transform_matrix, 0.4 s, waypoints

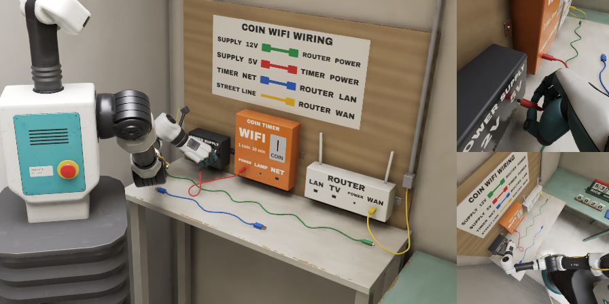R 537 -466 67, 39 -35 -85, -66 -76 1, 2, tips 17 34 106, 18 57 108, 6 44 65, -10 42 58, -21 42 52. Base. Camera -1336 -146 969, 89 -19 -41, -19 -98 2
matrix: 0.647 -0.656 0.390 0.537 -0.557 -0.755 -0.345 -0.466 0.521 0.006 -0.854 0.067; gripper: 0.002; thumb: 0.017 0.034 0.106; index: 0.018 0.057 0.108; middle: 0.006 0.044 0.065; ring: -0.010 0.042 0.058; little: -0.021 0.042 0.052
base: 0.000 0.000 0.000

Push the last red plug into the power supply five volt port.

matrix: 0.646 -0.656 0.390 0.540 -0.557 -0.755 -0.345 -0.469 0.521 0.006 -0.854 0.067; gripper: 0.000; thumb: 0.018 0.038 0.104; index: 0.019 0.052 0.105; ring: -0.010 0.042 0.057; little: -0.021 0.041 0.052
